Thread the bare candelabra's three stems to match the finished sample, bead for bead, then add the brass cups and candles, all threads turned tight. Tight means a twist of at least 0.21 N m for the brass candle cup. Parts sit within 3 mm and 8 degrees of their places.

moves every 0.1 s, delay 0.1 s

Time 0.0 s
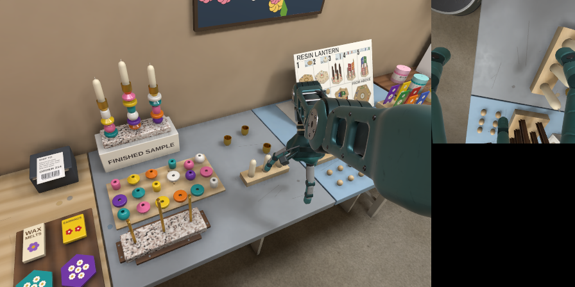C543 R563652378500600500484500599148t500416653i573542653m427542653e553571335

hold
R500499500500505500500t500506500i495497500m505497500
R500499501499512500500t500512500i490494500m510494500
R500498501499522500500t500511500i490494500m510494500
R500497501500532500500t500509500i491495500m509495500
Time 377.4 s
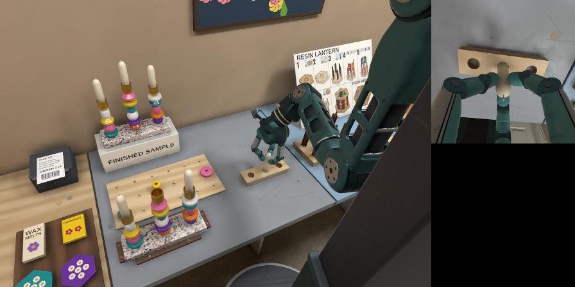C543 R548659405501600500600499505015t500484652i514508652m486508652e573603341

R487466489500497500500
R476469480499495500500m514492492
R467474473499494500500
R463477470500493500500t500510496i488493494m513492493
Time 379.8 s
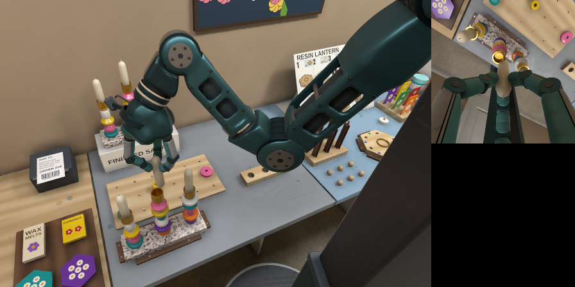C543 R470608346501600501586499552016t500484652i514508652m486508652e534594348

hold
hold
R502500500
hold
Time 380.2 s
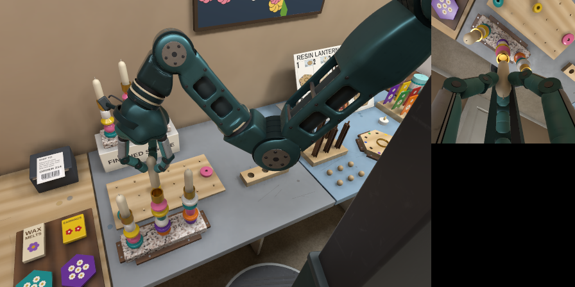C543 R470608345501600500585499552016t500484652i514508652m486508652e533594348

hold
R499506501
R498512501
R499514501
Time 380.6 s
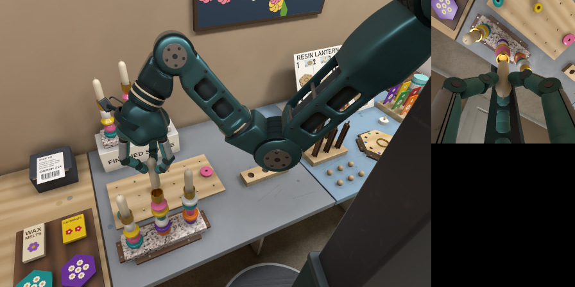C543 R469611346501600500585499552016t500484652i514508652m486508652e534594348

R500513500
R500511500
R500509500
R499509500
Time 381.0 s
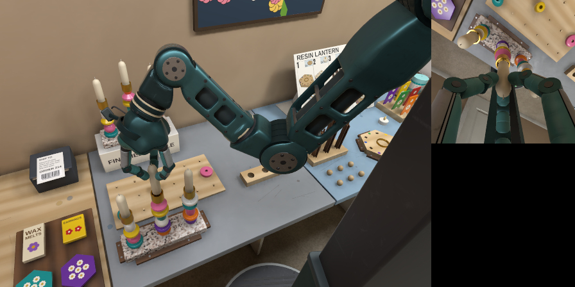C543 R469615346501600500585499552016t500484652i514508652m486508652e537596348

R500510500
R500510500
R501509500
R500506500
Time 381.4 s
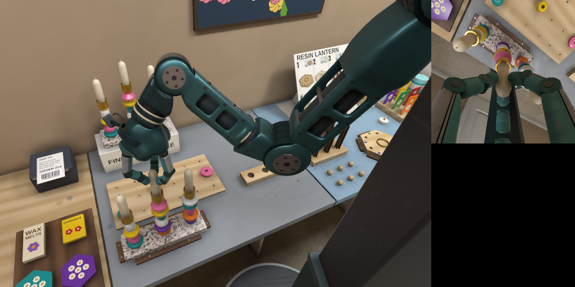C543 R469619346501600500585499552016t500484652i514508652m486508652e539597347

R500504500
hold
hold
Rt500506497i493496497m508495496
R500500500t500502499i498499499m503498499
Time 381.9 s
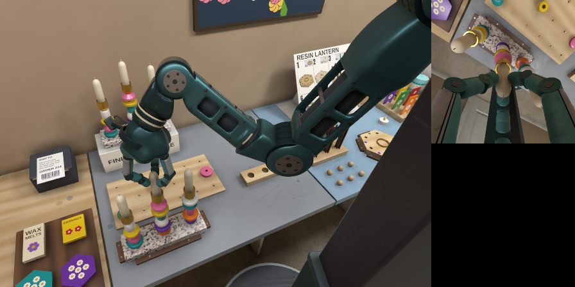C543 R469620346501600500585499552017t500484652i515509652m485509653e539597347

Rt500499500i501500500m499500500
R500498500t500499500i501501500m499501500
R500490500t500498500i501501500m498501500
R500481499t500498500i502501500m498501500
R501469496t500494500i505503500m495503500
R505464491t500489500i510506500m491505500
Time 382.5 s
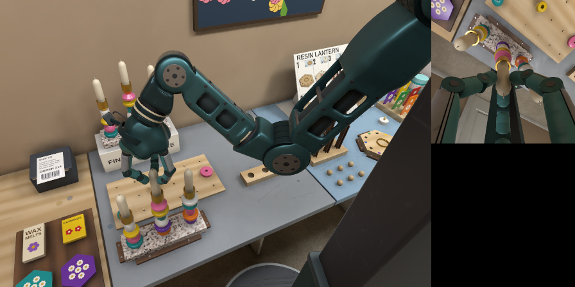C543 R469612345501600500585499552024t500480652i517510652m482510653e536595348

R514472476t500488500i510506500m490506500
R522486461500501499500t500491500
R525495457
R522497463500501500500i502501500
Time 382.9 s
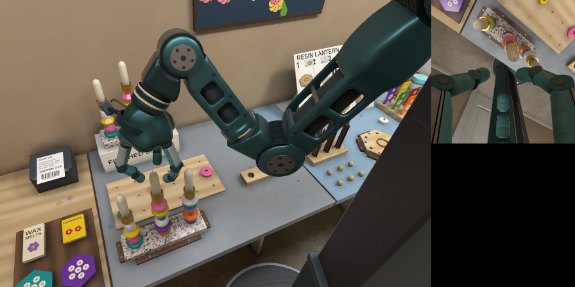C543 R475605334501600500586499551045t500469652i527515652m473515653e536595342

R516498473500501500500
R510499483
R504500492
hold
